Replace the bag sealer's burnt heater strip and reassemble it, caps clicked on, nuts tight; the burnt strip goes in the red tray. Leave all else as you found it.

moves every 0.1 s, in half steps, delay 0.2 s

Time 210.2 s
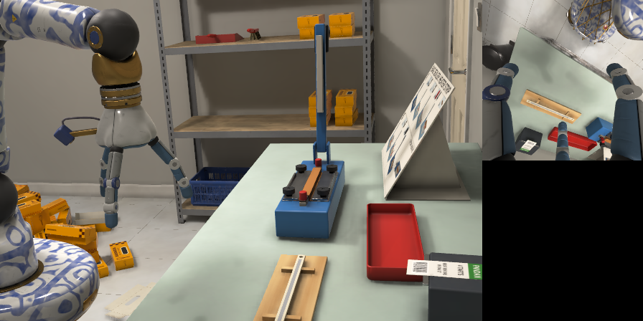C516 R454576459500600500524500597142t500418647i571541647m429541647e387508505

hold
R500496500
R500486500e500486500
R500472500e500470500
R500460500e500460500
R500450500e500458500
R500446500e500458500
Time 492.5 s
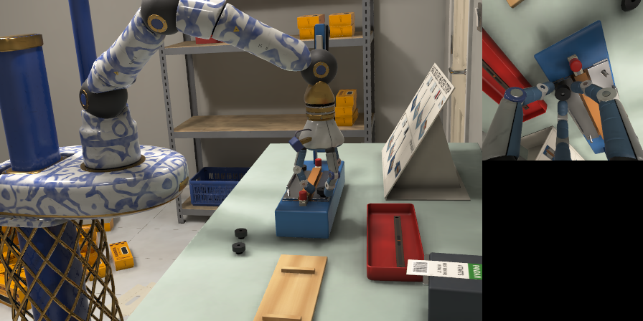C516 R537604536499600500447500585028t500478647i519511647m481511647e463509541

R499500498500476500500t500506500i495498500m500500499
Rt500503498i496497498m506497497
R500500500500500500500t500507496i491493495m512494494
R499500503500508500500t500509495i489492493m515492493
R500500500500550500500
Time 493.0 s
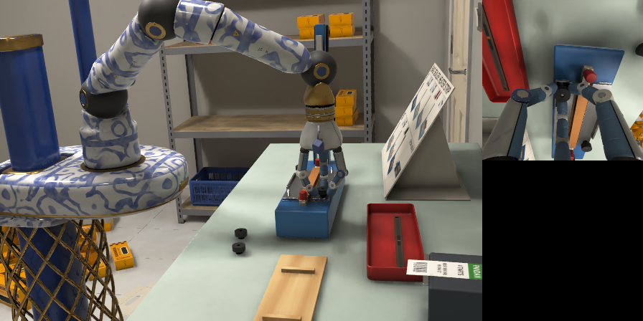C516 R537605536500600500424500565022t500482647i515510647m482510647e462510539

R500498500500594500500m513493494
R500498500500614500500i488494494e507484522
R500498500500618500500t500510495i486493492m514490492
R499498498500618500500t500512494i485492491m515489491
R499498498500618500500i484491491
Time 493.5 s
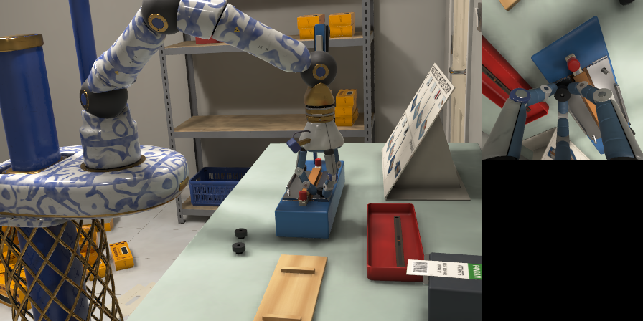C516 R537605536500600500495500600021t500482646i516509646m484510647e464507544

R499498498500618500500
R499498498500618500500
R499498498500618500500
R499498498500618500500
R499498498500618500500
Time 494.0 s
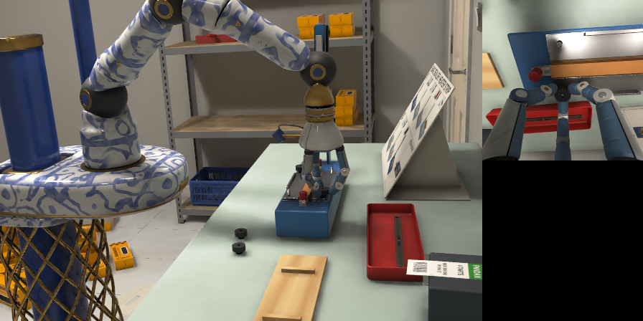C516 R537605536500600500588500548020t500482646i516509646m484510646e467503553

R499498498500618500500
R499498498500618500500i484492491m515488491e510496522
R499498498501618502500
R499498498500618500500
R497498499500618500500
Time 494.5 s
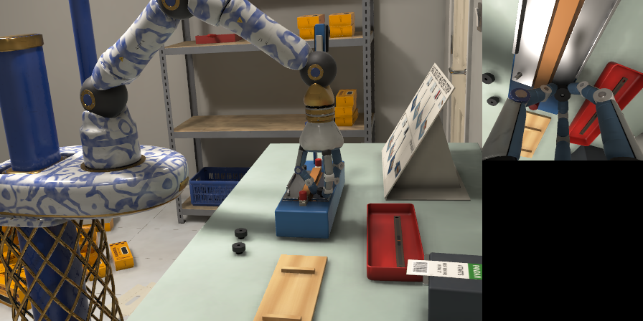C516 R537605536500600500582500442020t500482646i516509646m485510646e470502560

R497498499500618500500m514488491
R497498499500614500500
R498496501500590500500
R498496501500566500500
R498498501500556500500
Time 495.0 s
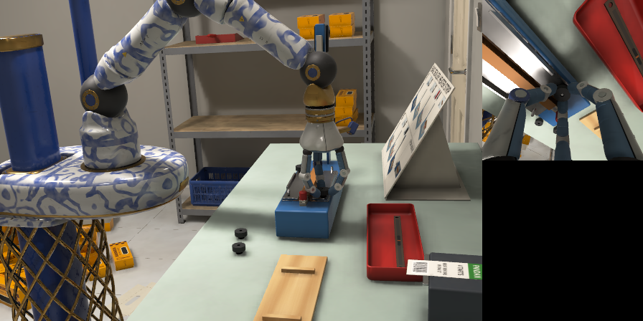C516 R537605536500600500499500400020t500482646i516508646m485509646e473501566

R498498501498552501500t500511495i486494493m511489493
R500498500500552500500t500512495i484493492m512488492
R500498500500552500500t500513494i483493491m513488491
R497498499500552500500t500509496i488496494m509490494
R498498501500552500500i489496495
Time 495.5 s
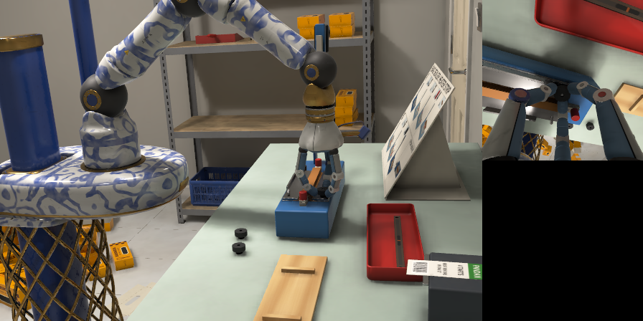C516 R537605536500600500444500417020t500481646i515508646m484509646e475501571

R498498501500554500500m509490495
R500498500500554500500t500510496i487496494m510490494
R500498500500552500500t500511495i485495493m511488493
R500498500500552500500t500513495i483495492m513487492
R500498500500554500500t500513494i482495491m513486491
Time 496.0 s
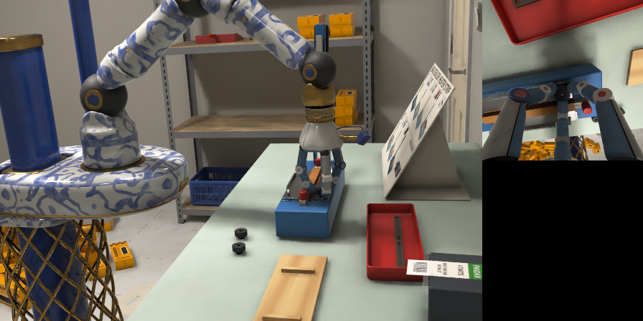C516 R537605536501600500411501454021t500481646i516507646m484510646e477502575

R500498500500552500500
R499498498498538501500m512485491
R498498497498524501500
R500500500500494500500i480497490m511488492
hold
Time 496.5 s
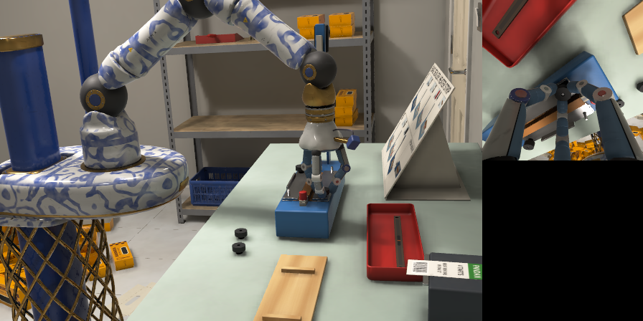C516 R537605537500600500400500491020t500482646i518506646m485508646e479503578

hold
hold
hold
R499498498500498500500t500509496i487496494m509493495
R499498498500496500500t500503499i496499499m503498499
R499496498t500499500i501500500m499500500
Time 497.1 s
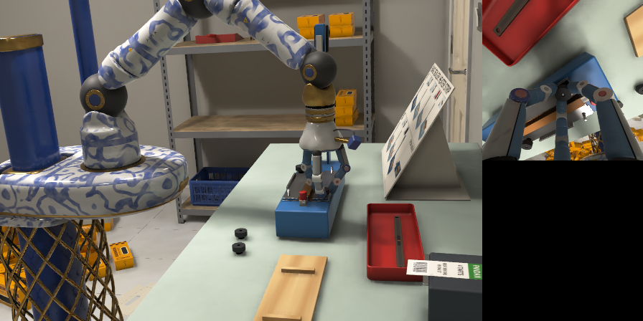C516 R537605537500600500401500484020t500482646i517507646m484507646e478503577

Rt500499500i501501500m499500500
R500496500500500500500t500498500i501501500m499500500
Rt500498499i502502499m498501499
Rt500496499i503502499m497502499
Rt500497500i502502500
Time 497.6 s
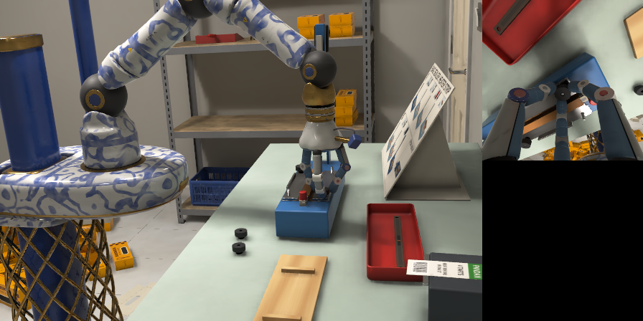C516 R537604536500600500402500482025t500479647i519508647m482508647e478502577

Rm497502500
R497496499500498500500i500502501m498502501
R494476499500492500500t500499500i500502500m499502501
R484458498500480500500i500502500m499502501
R458468494501446502500t500499500
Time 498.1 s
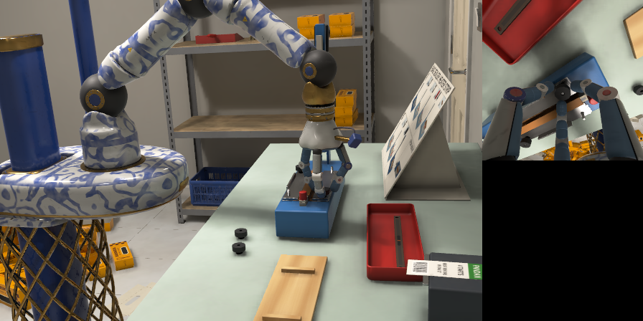C516 R536603536500600500402500481032t500476646i522511646m479511646e477501577

R432486487502412503500
R419496486502398503500
R417498487501394504500m500501500
R417500487499392506500
R420500487498394504500
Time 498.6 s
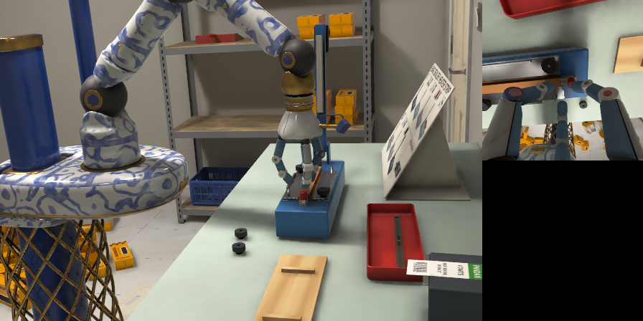C516 R521598534499600500436499423034t500475646i522512646m478512647e464490573

R419500489498394504500
R419502489498392504500
R430512488498394504500
R441528490497394502500
R462554493498394501500
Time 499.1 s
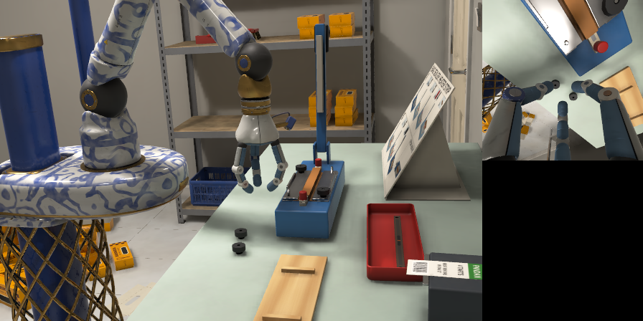C516 R501598531498600495522496402034t500475646i522512646m478513647e452483571

R481572496500398500500
R492570498500418500500
R497554502500440500500
R499528503500468500500
R500508500500488500500
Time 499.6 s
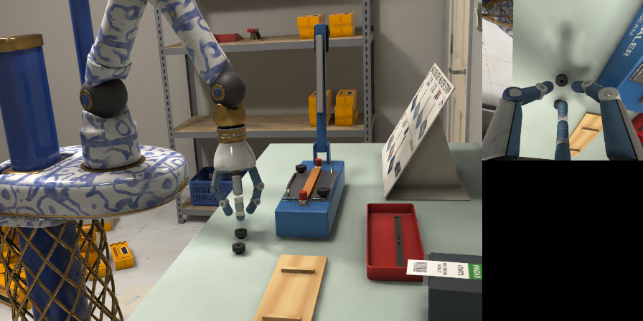C516 R492614530503600494593495465034t500475646i522512646m478513647e451487560

hold
hold
R499512498
R498526497
R499528498499500498500
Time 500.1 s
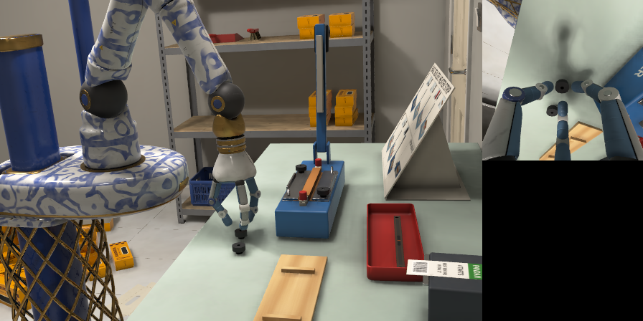C516 R492617530503600494596495474034t500475646i522512646m478513647e451488558

R500524500
hold
R500504500
hold
Rt500504500i496498500m504497500
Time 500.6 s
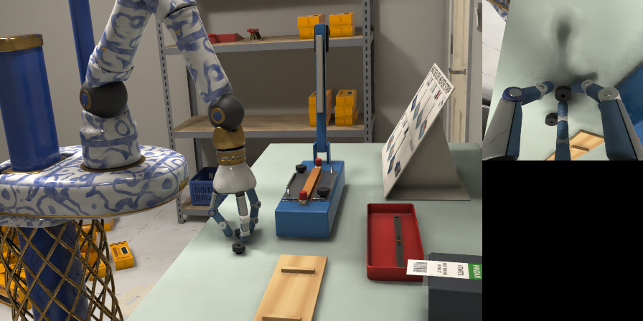C516 R491623529504600494596495474034t500475646i522512646m478513647e454490556

hold
Rt500504500i496498500m504497500
Rt500504500i496498500m505497500
Rt500504500i496498500m505497500
Rt500505500i496498500m502499500
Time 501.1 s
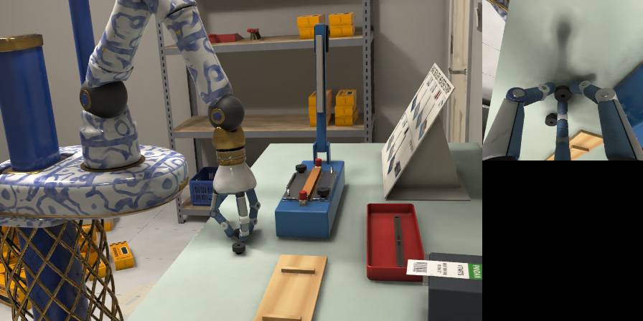C516 R491623529504600494596495474026t500479646i518510646m482510647e454490556

Rt500502499i497498498m504498498
Rt500505497i492495496m509495495
Rt500508496i489493494m512493493
hold
Rm510494495
Rt500508496i490495495
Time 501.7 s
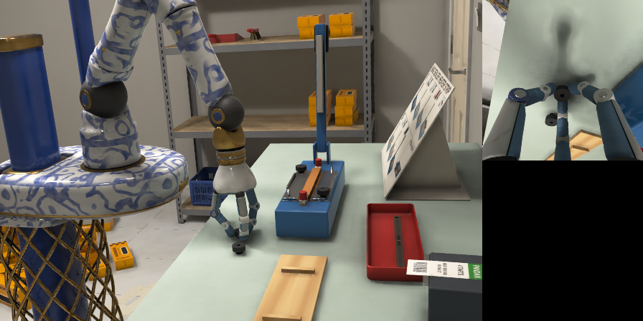C516 R491623529504600494596495474021t500481646i516509646m485509646e454490556

hold
hold
R500472500500480500500
R500442500500456500500
R501418502500434500500
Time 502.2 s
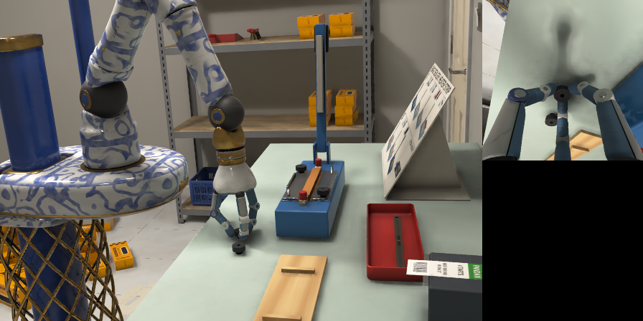C516 R492622529504600494597495476021t500481646i516509646m485509646e452489557

R509406506500416500500
R530416524501404502500
R552438543501396502500
R570466557502400499500e504508483
R580488565502408499500
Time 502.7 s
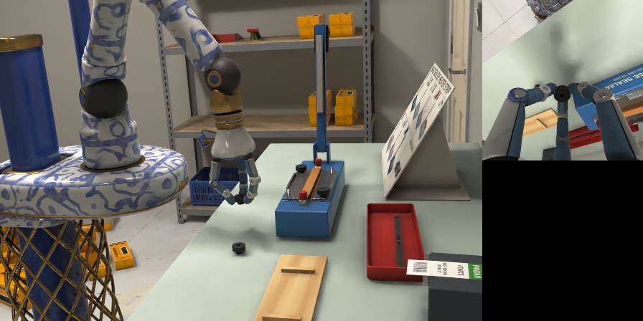C516 R496601533507600498588495547021t500481646i516509646m485509646e439482560

R582498568502414499500
R584500570500414500500
R582500568500414500500
R582500568502416499500i491493495m509493496
R582500568501416497500
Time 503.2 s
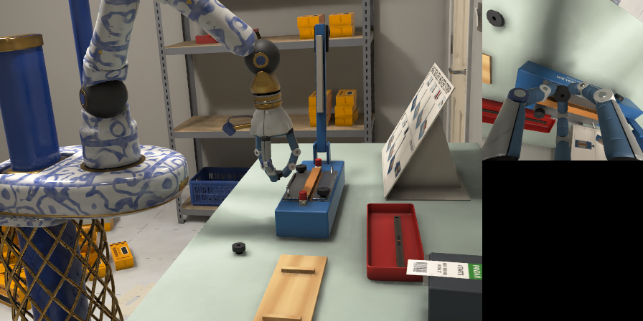C516 R518598551505600504521495598021t500481646i516509646m485509646e450489554

R582500568501416497500
R581498569501416497500
R577500567501418497500
R560508552499438498500
R538512533499460498500
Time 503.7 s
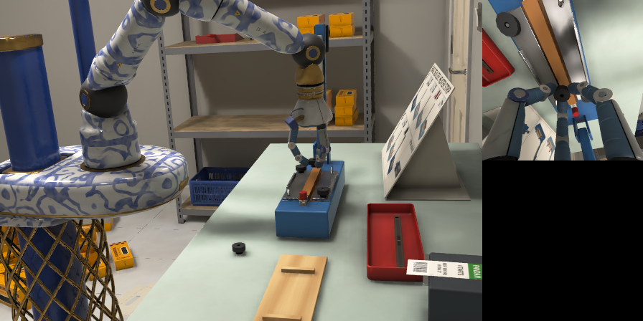C516 R538598568501600507450494587021t500481646i516509646m484508647e465501552

R518508517501480497500
hold
hold
hold
Rt500510496i489493494m511493494
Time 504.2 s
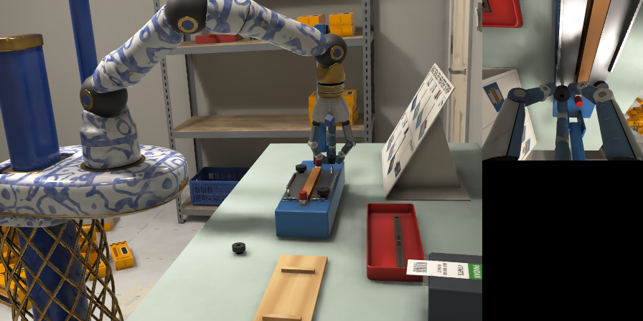C516 R547599576499600507424495565021t500481646i516509646m484508647e474509554

R499504498t500512495i486492492m514491492
R499508498t500513494i486491492m514491491
R500510500
R500510500m514491492
R498512501
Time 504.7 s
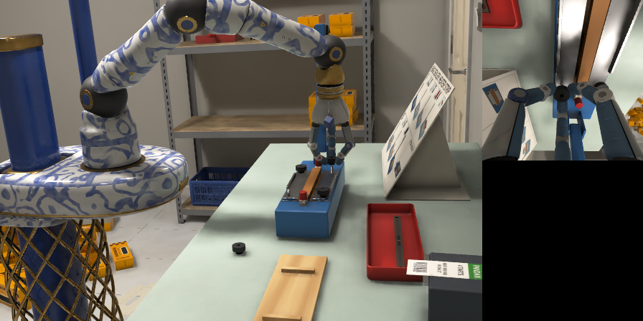C516 R547601576500600507424495565020t500481646i515508646m485508646e474509554

R498512501
R498514501
R500498500
Rm512491494
hold
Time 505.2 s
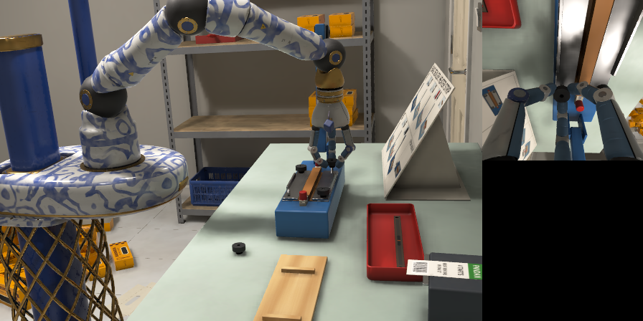C516 R547602576500600507424495565020t500481646i516508645m485508645e474510554

hold
hold
hold
R498500501
R498498501
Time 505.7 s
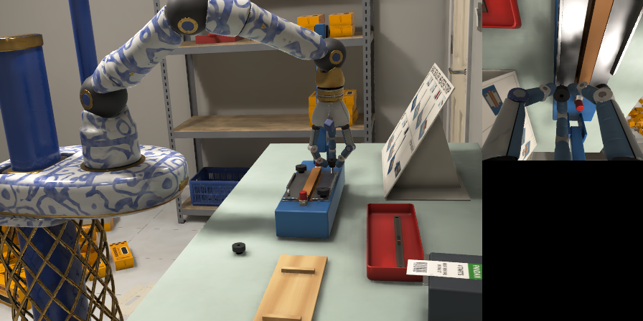C516 R547602576500600507424495565020t500481646i515508645m484508646e474510554

R500500500
R499506498
R499510498
R499512498i488490493m514491492
R500512500
R499512498
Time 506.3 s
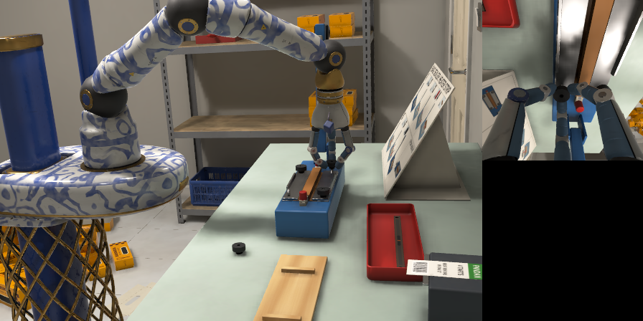C516 R547603576500600507424495565020t500481646i515509645m484508646e474510554

R499512498
hold
hold
R501504497501550504500
R501504497498600508500
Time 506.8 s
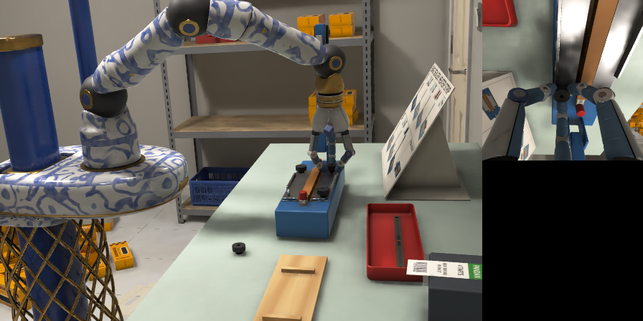C516 R547605576500600507424495565020t500481646i515508645m484508646e475511554

R499504498499618510500
R498504497499618510500
R498504497499620510500
R498504497499618510500
R496504498499618510500m513488492
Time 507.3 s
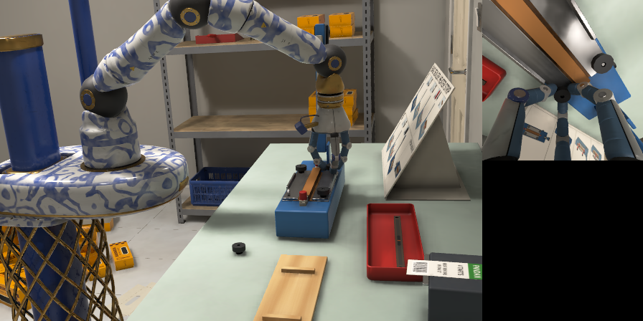C516 R547605576500600507517493598020t500482645i515509646m485509646e476506562

R496502498499620510500
R496502498499620510500
R496504498499618510500
R496504498499618510500
R494502499499620510500i486489491m512488493e504494524
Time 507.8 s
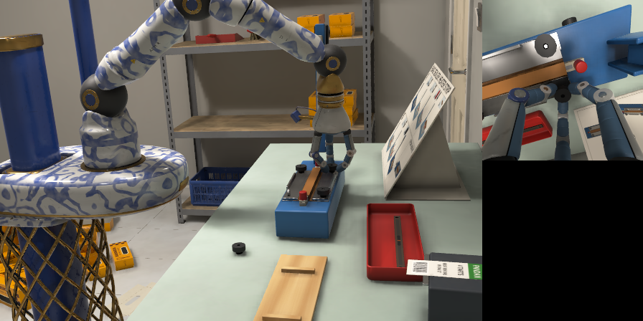C516 R548605576500600507596498528020t500482645i516509646m485509646e477503571

R496502501501620509500
R496502501501620509500
R496502501499618510500
R496502501499618510500i484491491m510488493
R497502502499618510500
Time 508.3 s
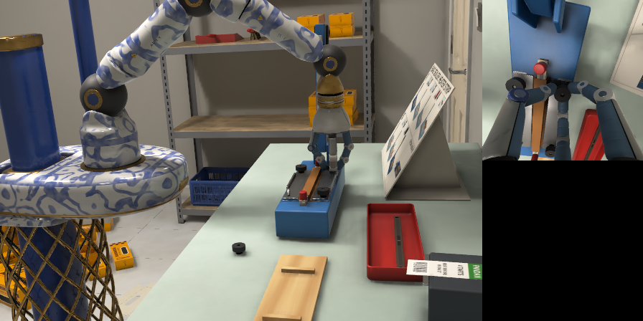C516 R547605575500600507567505426020t500481646i517508646m486509645e478501578

R497502502501618509500i484492492m509488494
R498502501501620509500
R498502501499620510500
R498502501499618510500
R498502501498618508500i487492493
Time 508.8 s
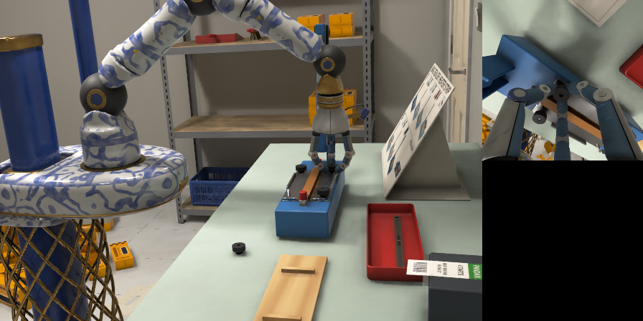C516 R547605575500600507463507407020t500480646i515508645m485507645e479502587

R498502501498620508500
R499502503499612510500t500511495i491494495m509493495
R501502502500572507500t500504499i497498499m503498499
R500500500500520500500t500499500i501500500m500501500
R500496500499458496500t500498500i501500500m499500500
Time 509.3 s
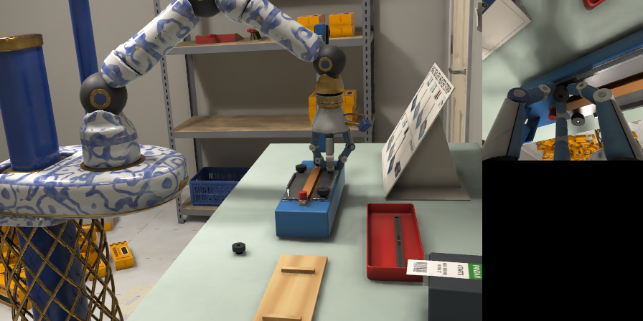C516 R547605576499600507402501478021t500480646i515508645m483507646e480503595

R500494500500408493500t500498500i502500500
R503490501500386493500t500498500i502500500m499501500
R500490500500382493500
R500494500502382492500m499501499
R500496500502382492500t500501499
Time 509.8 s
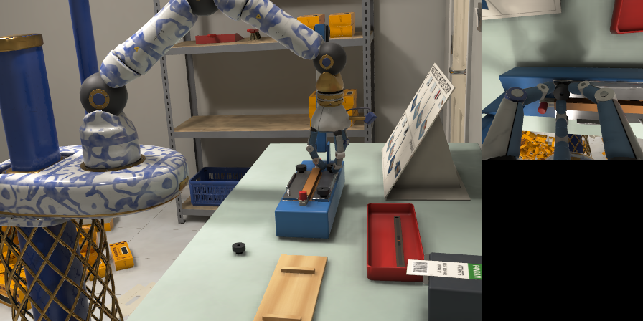C516 R547603576499600507447505416027t500476647i518509646m482508647e479501590

R500498500502382492500
R500498500502382492500t500501500
R502496499502384492500e494500461
R500496500502384492500
R500498500501382490500
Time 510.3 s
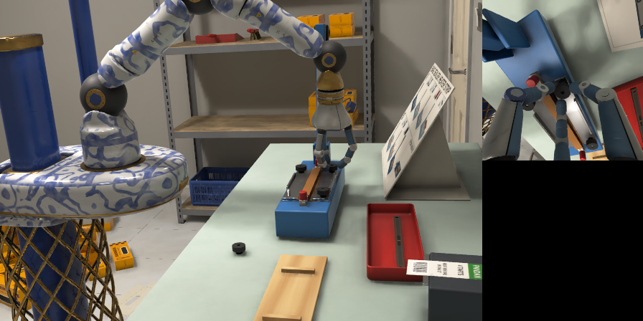C516 R547603576499600507553506415027t500477646i518510646m481509646e477500581

R500500500501382490500i501501500m499502501
R500500500500382493500t500499500
R500500500500384493500
R500500500502382492500i501501501m499501500
R499500498502382492500i501501501m499501500
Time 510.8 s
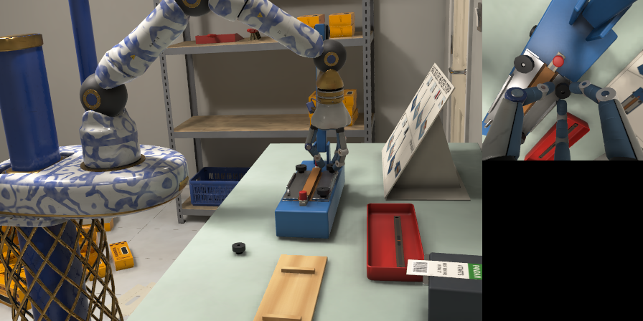C516 R547603576500600507599500511029t500477647i519510646m480510646e476501572

R500500500502382492500i501501501
R500500500500382493500i501501500m500501500
R500502500499384491500
R500504500501382490500t500503500i497499500m502499500
R500508500502382492500t500505500i496498500m504498500
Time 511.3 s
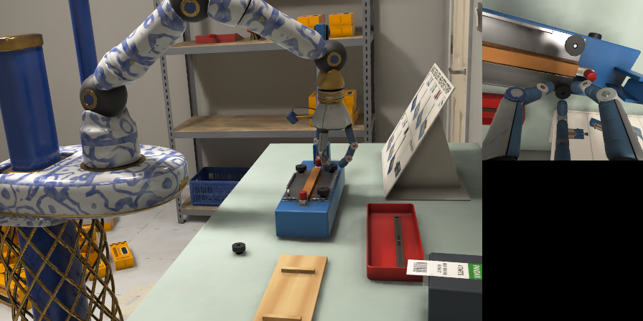C516 R547603576499600507534494594031t500476647i520512647m480511646e475504564

R500508500502392492500t500505500
R500504500501432494500t500505500i496497500m504498500e499516477
R499500498499476498500t500505500i500499500m500501500
R500500500t500502499i497497498m503498498
Rt500506497i491494495m510494495
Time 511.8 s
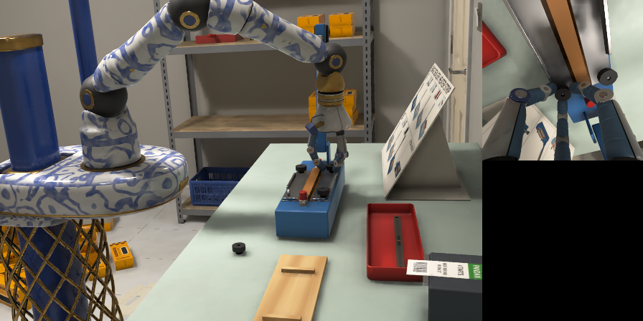C516 R547604575499600507460493591023t500482647i517510647m482510647e475508558

Rt500508495i487493493m514492493
Rm513493494
R500500500501526502500t500508496
R500500500501574504500i488495495
R500498500498606508500i488496495
R500498500499616510500t500509496i486495494m513492493
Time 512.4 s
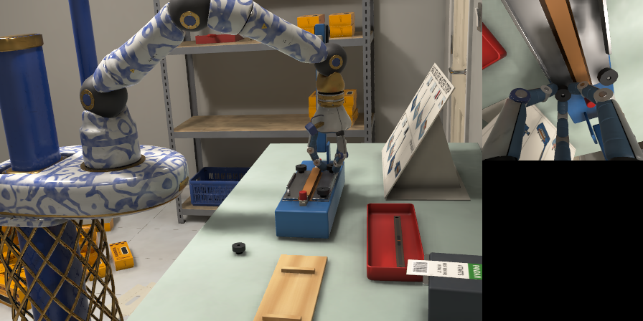C516 R547604576500600507475493596021t500483646i517509646m484510646e475507559

R500498500501618509500t500510495i484494492m514490492
R500498500498618508500t500511495i482494491m515490492
R500500500498618508500
R500498500498616508500
R502498499499618510500
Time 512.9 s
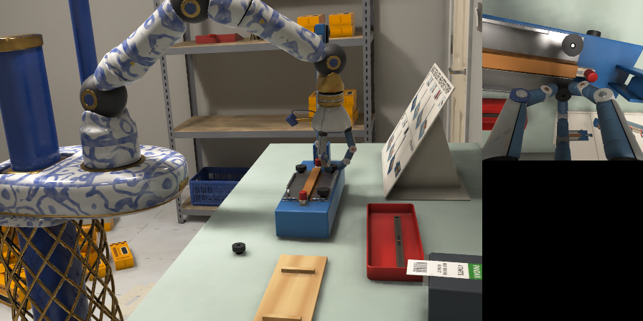C516 R547604576500600507575496566020t500483646i517509646m484509646e476503569

R502498499501618509500
R501498497500618507500
R499498498498618508500
R499498498499618510500e504498524
R499498498501618509500
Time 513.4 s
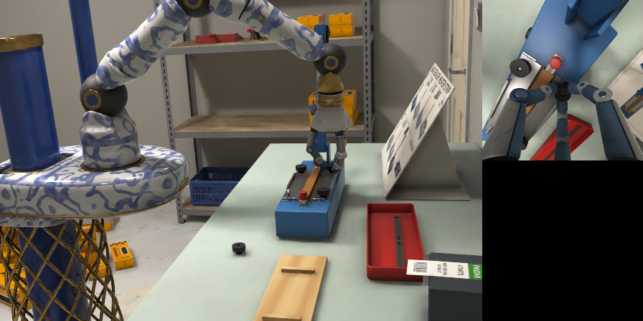C516 R547604576500600507592503462020t500482646i516508646m484509646e477501578

R498498497500616507500t500513494i482496492m514491493
R499498498498616508500
R499498498499618510500
R498498497501618509500
R496498498501618509500
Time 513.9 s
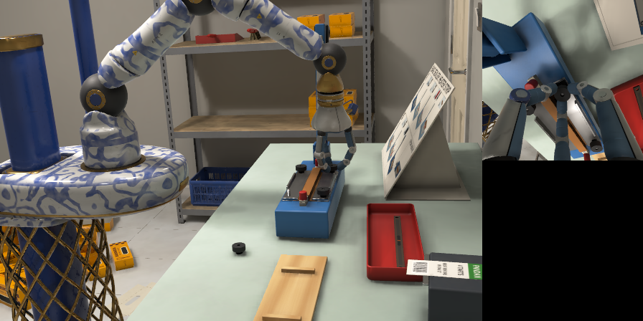C516 R548604576500600507507507400020t500482646i515509646m483508646e479501585

R496498498499618510500i485495493m516492492
R497498499499618510500
R497498499498618508500
R497498499500592507500t500507497i492498497m509496496
R497498499501546504500t500499500i500499500m500499500
